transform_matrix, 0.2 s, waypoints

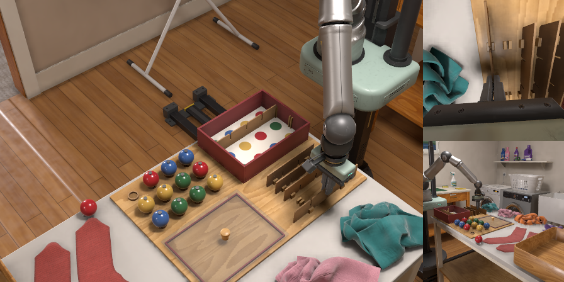R 474 342 51, 0 0 -100, 0 -100 0, 2. Base. Camera 1362 920 1275, -45 -53 -72, -76 65 -1
matrix: 1.000 0.001 0.000 0.474 0.001 -1.000 0.000 0.342 0.000 0.000 -1.000 0.051; gripper: 0.002
base: 0.000 0.000 0.000

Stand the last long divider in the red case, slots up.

matrix: 1.000 0.001 0.000 0.474 0.001 -1.000 0.000 0.342 0.000 0.000 -1.000 0.063; gripper: 0.000
